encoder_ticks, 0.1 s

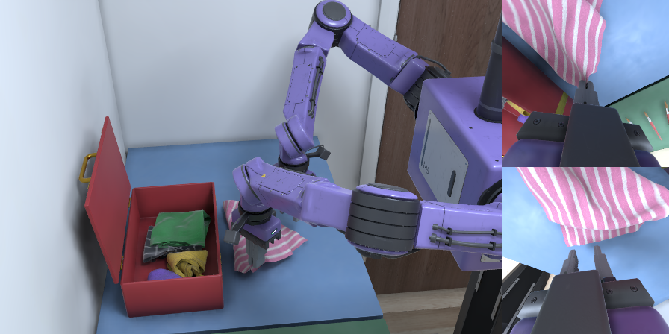R joints 123 38 51 123 -55 -75 52, 404 -133 69, 0 -1 -100, 66 -75 1, 33. L joints 111 14 60 89 -45 -79 -49, 501 18 67, 0 0 -100, -69 72 0, 2. Torso joints 671. Base. Camera 560 856 890, -5 -82 -57, -100 7 -2
3446,2486,2630,3442,1421,1193,2638,33,3313,2205,2726,3062,1538,1152,1489,2,671,0,0,2048

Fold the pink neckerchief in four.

3437,2476,2632,3453,1402,1206,2632,33,3313,2205,2726,3061,1538,1152,1489,2,671,0,0,2048
